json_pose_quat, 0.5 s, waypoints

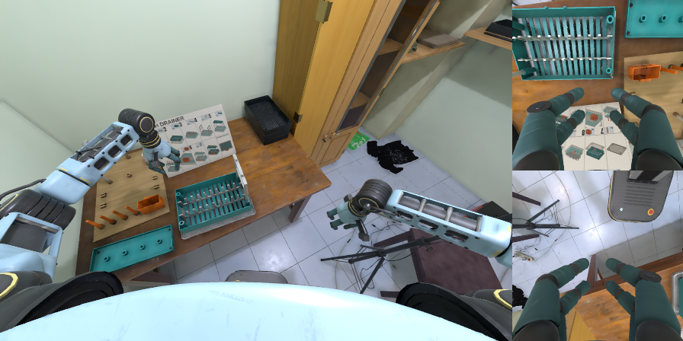R 333 -299 209, 0 0 -100, -9 100 0, 22, tips 19 -19 131, 19 19 131, -19 19 131, -19 -19 131. L 515 361 284, 0 0 -100, -35 94 0, 35, tips 19 26 131, 19 -26 131, -19 -26 131, -19 26 131. Base. Camera 125 2 835, 57 2 -82, 3 -100 0
{"right": {"position": [0.333, -0.299, 0.209], "rotation": [0.001, -0.044, 0.999, 0.000], "gripper": 0.022, "thumb": [0.019, -0.019, 0.131], "index": [0.019, 0.019, 0.131], "middle": [-0.019, 0.019, 0.131], "ring": [-0.019, -0.019, 0.131]}, "left": {"position": [0.515, 0.361, 0.284], "rotation": [0.003, -0.177, 0.984, 0.001], "gripper": 0.035, "thumb": [0.019, 0.026, 0.131], "index": [0.019, -0.026, 0.131], "middle": [-0.019, -0.026, 0.131], "ring": [-0.019, 0.026, 0.131]}, "base": [0.000, 0.000, 0.000]}

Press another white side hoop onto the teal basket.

{"right": {"position": [0.334, -0.299, 0.209], "rotation": [0.000, -0.043, 0.999, -0.002], "thumb": [0.019, -0.019, 0.130], "index": [0.019, 0.020, 0.131], "ring": [-0.019, -0.020, 0.131]}, "left": {"position": [0.515, 0.361, 0.285], "ring": [-0.019, 0.025, 0.130]}, "base": [0.052, 0.051, 0.023]}
